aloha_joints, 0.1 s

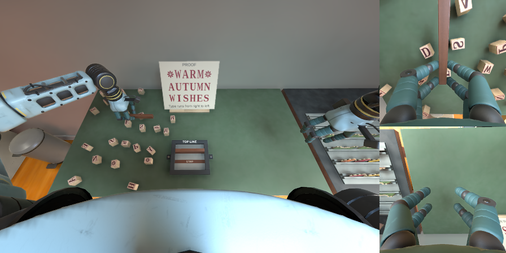R joints 122 110 -111 128 -92 104 110, 306 -429 194, 0 0 -100, 0 100 0, 44, tips 19 -30 131, 19 30 131, -19 30 131, -19 -30 131. L joints 82 62 -95 103 83 -78 42, 466 289 81, 2 0 -100, -100 0 -2, 10, tips 19 13 130, 19 -13 131, -19 -13 131, -19 13 130. Torso joints 698. Base. Head 0 60. Camera 118 0 581, 50 0 -87, 0 -100 0
[1.437, 1.086, -1.664, 1.802, 1.444, -1.370, 0.733, 0.09, 0.019, 0.013, 0.130, 0.019, -0.013, 0.131, -0.019, -0.013, 0.131, -0.019, 0.013, 0.130, 2.128, 1.916, -1.931, 2.234, -1.610, 1.817, 1.918, 0.39, 0.019, -0.030, 0.131, 0.019, 0.030, 0.131, -0.019, 0.030, 0.131, -0.019, -0.030, 0.131, 0.698, 0.000, 0.000, 0.000, -0.001, 1.050]

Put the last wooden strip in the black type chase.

[1.431, 1.111, -1.691, 2.088, 1.393, -1.387, 0.997, 0.00, 0.019, 0.007, 0.128, 0.019, -0.001, 0.126, -0.019, -0.001, 0.126, -0.019, 0.001, 0.126, 2.130, 1.914, -1.929, 2.233, -1.608, 1.819, 1.919, 0.39, 0.019, -0.030, 0.131, 0.019, 0.030, 0.131, -0.019, 0.030, 0.131, -0.019, -0.030, 0.131, 0.697, 0.000, 0.000, 0.000, 0.001, 1.049]
